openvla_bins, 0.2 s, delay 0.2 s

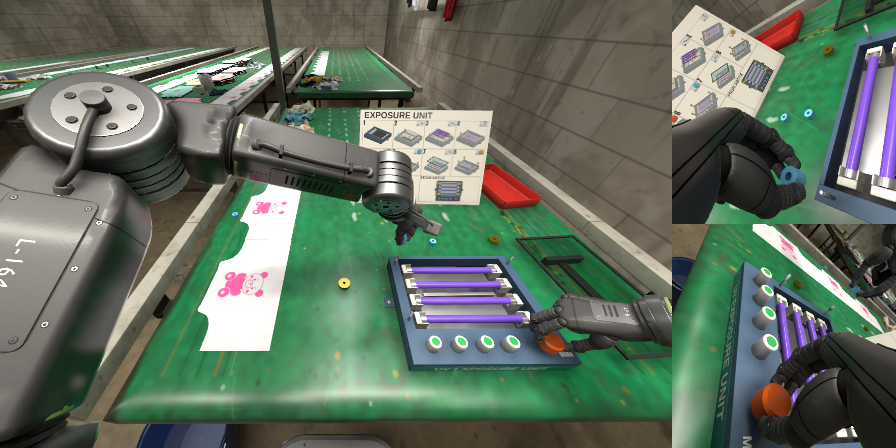R 372 199 386, -2 71 70, -87 -36 34, 25, tips 13 19 104, 20 57 105, 5 56 105, -9 36 47, -18 35 43. L 143 29 480, 0 74 67, -64 52 -57, 10, tips 13 -27 104, 20 -49 105, 6 -49 105, -9 -36 47, -18 -35 42. Base. Head 0 42. Camera 475, 0 -74 -67

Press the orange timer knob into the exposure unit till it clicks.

128 130 130 128 128 128 31 128 128 128 128 128 128 128 128 128 128 128 128 128 128 128 128 128 128 128 128 128 0 128 128 128 128 128 128 128 128 128 128 128 128 128 128 128 128 128 128 128 128
